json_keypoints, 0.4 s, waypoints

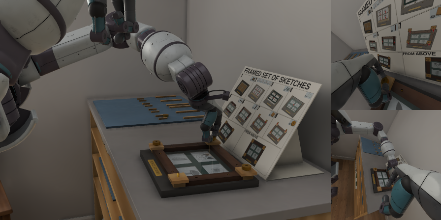R 342 -444 384, 0 0 -100, 71 71 0, 16, tips 24 32 133, 26 84 135, 8 55 93. L 749 -118 42, 1 2 -100, -74 -67 -2, 7, tips 24 -38 132, 26 -77 135, 9 -54 81. Base. Camera 167 -1109 427, 38 89 -24, 92 -39 0
{"right": {"points": [341.8, -444.3, 503.8, 329.0, -456.6, 383.8, 354.6, -431.0, 383.9], "thumb": [24.1, 32.4, 132.8], "index": [25.6, 83.5, 134.7], "middle": [8.5, 54.6, 92.8]}, "left": {"points": [748.1, -120.1, 162.2, 738.8, -126.7, 42.0, 759.0, -108.6, 42.5], "thumb": [24.2, -37.9, 132.3], "index": [26.4, -76.9, 134.7], "middle": [8.9, -53.9, 80.6]}, "base": [0.0, 0.0, 0.000]}

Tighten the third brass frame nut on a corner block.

{"right": {"points": [342.3, -444.4, 503.7, 329.3, -457.0, 383.7, 355.1, -431.3, 383.7], "thumb": [24.1, 32.2, 132.8]}, "left": {"points": [751.6, -117.6, 162.2, 743.5, -116.2, 42.0, 763.4, -118.6, 42.3], "thumb": [25.2, -44.1, 130.4], "index": [27.4, -69.0, 131.5], "middle": [8.9, -55.5, 79.0]}, "base": [-0.1, -0.1, 0.000]}
